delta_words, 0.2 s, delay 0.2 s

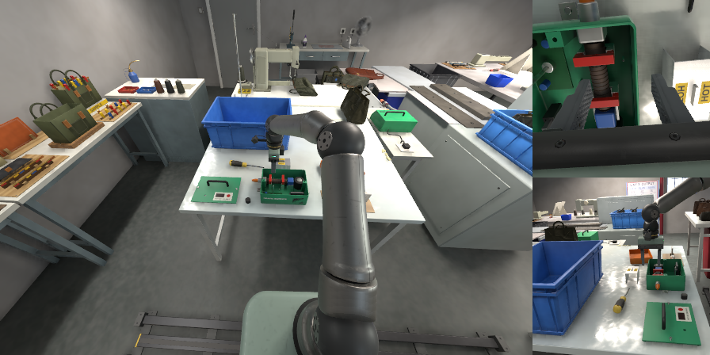R 36 591 646, 0 100 1, 5 -1 100, 60. Base. Camera 703, 0 72 69, 100 0 0

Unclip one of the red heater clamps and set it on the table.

R left 15 down 35 near 31 tipaway 0 B500500500
